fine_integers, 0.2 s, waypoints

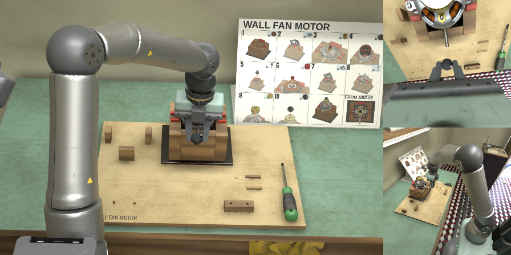R 452 -229 165, -1 0 -100, -7 -100 0, 28. Base. Camera -701 -164 1191, 76 -3 -65, -1 -100 4
45156,-22939,16493,-31363,1059,111,2830,0,0,0

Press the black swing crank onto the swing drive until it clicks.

48882,-23194,19870,-31352,1051,75,0,1,23,0
